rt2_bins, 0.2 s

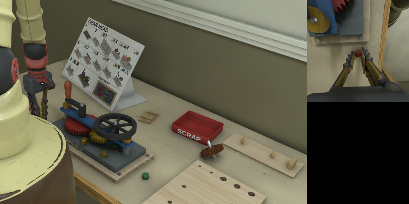R 438 311 35, -1 0 -100, -99 12 0, 20. Base. Camera -412 -665 823, 76 44 -48, 54 -84 8

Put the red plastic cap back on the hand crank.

0 128 127 156 128 128 128 235 128 128 128
